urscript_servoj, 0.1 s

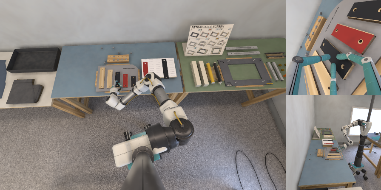R joints 72 3 -127 91 19 -89 -47, 628 56 47, 80 -22 -56, -54 15 -83, 20, tips 0 -16 199, 14 8 199, -14 8 200. Torso joints 496. Base. Camera 30 -20 1135, 34 -11 -93, -30 -95 0
servoj([1.2545, 0.0565, -2.2162, 1.5839, 0.3282, -1.5520, -0.8180])
rq_move(226)
set_thumb([0.000, -0.016, 0.199])
set_index([0.014, 0.008, 0.199])
set_middle([-0.014, 0.008, 0.200])
set_torso([0.496])
set_base([0.000, 0.000, 0.0000])

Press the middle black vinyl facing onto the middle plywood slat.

servoj([1.2474, 0.0603, -2.2218, 1.5061, 0.3186, -1.4742, -0.8366])
set_index([0.015, 0.008, 0.199])
set_base([0.000, 0.000, -0.0004])
